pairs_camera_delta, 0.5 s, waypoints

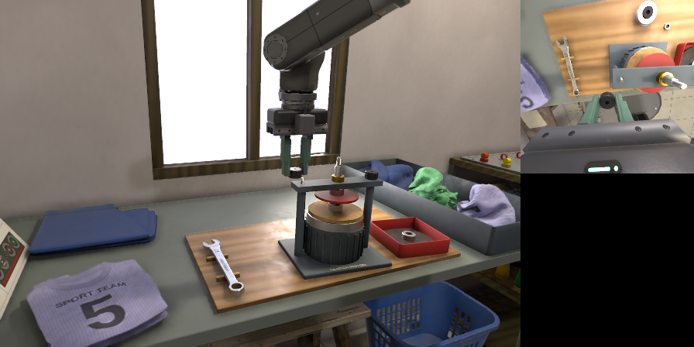R 70 -9 721, -2 96 27, 95 -7 31, 28. Base. Camera 423, 2 -96 -28

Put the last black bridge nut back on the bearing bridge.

position x=+21 y=-30 z=+30 rotation rx=+0.2 ry=-24.3 rz=-6.9 grip=-28 | base forward=+0 left=+0 turn_left=+0.0
